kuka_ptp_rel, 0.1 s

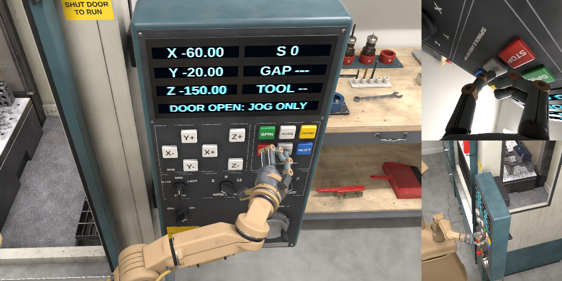R joints 78 20 65 67 61 -142, 325 -408 1349, 90 -44 -3, 32 61 73, 0, tips 0 0 122, 10 9 91, -10 10 91. Torso joints 461. Camera -299 -222 1966, 74 -2 -67, -3 -100 0

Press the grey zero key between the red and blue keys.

PTP_REL {A1 -0.77, A2 0.34, A3 -0.65, A4 -0.16, A5 -0.87, A6 0.78}
GRIP(0.5)
